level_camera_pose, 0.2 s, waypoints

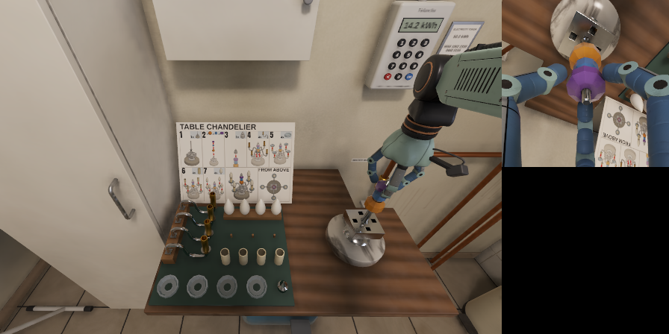R 330 373 360, 0 100 -1, -100 0 0, 41, tips 0 -29 147, 25 13 147, -24 14 146. Base. Head 0 41. Camera 636, 0 66 75, 100 0 0
R583593340500600499400500500041t500500500i500500500m500500500 B500500500 E500500

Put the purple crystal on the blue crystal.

R583593340500600499400500500050t500496500i505503500m496503500
